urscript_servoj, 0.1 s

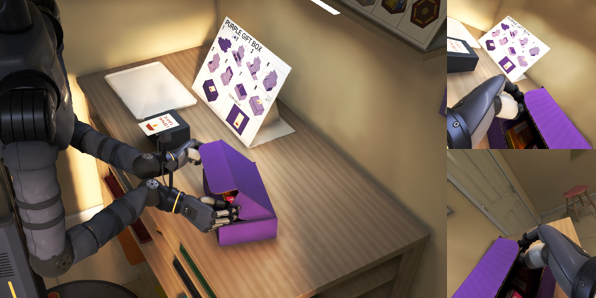R joints -4 14 -40 100 -67 -65 165, 507 -151 126, 92 23 -31, 24 -97 0, 0, tips 16 39 124, 24 53 125, 7 52 124, -10 43 56, -22 42 51. L joints -2 2 -44 92 -75 -70 165, 506 70 125, 93 -21 -30, -22 -98 0, 0, tips 16 -40 124, 19 -52 124, 6 -52 125, -10 -43 56, -22 -42 50. Torso joints 825. Base. Camera 264 -1206 1178, 16 77 -62, 98 -20 0
servoj([-0.0702, 0.2525, -0.6927, 1.7493, -1.1697, -1.1431, 2.8770]) # right
rq_move(255) # right
set_thumb([0.016, 0.039, 0.124]) # right
set_index([0.024, 0.053, 0.125]) # right
set_middle([0.007, 0.052, 0.124]) # right
set_ring([-0.010, 0.043, 0.056]) # right
set_little([-0.022, 0.042, 0.051]) # right
servoj([-0.0303, 0.0400, -0.7636, 1.6035, -1.3088, -1.2174, 2.8744]) # left
rq_move(255) # left
set_thumb([0.016, -0.040, 0.124]) # left
set_index([0.019, -0.052, 0.124]) # left
set_middle([0.006, -0.052, 0.125]) # left
set_ring([-0.010, -0.043, 0.056]) # left
set_little([-0.022, -0.042, 0.050]) # left
set_torso([0.825])
set_base([0.000, 0.000, 0.0000])

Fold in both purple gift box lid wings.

servoj([-0.0634, 0.2510, -0.6962, 1.7441, -1.1609, -1.1331, 2.8702]) # right
rq_move(249) # right
set_thumb([0.017, 0.037, 0.124]) # right
set_index([0.024, 0.056, 0.125]) # right
set_middle([0.006, 0.055, 0.125]) # right
set_little([-0.021, 0.042, 0.051]) # right
servoj([-0.0270, 0.0391, -0.7624, 1.6016, -1.2967, -1.2089, 2.8679]) # left
set_thumb([0.019, -0.077, 0.103]) # left
set_index([0.019, -0.034, 0.115]) # left
set_middle([0.004, -0.030, 0.111]) # left
set_ring([-0.010, -0.043, 0.055]) # left
set_little([-0.022, -0.042, 0.051]) # left
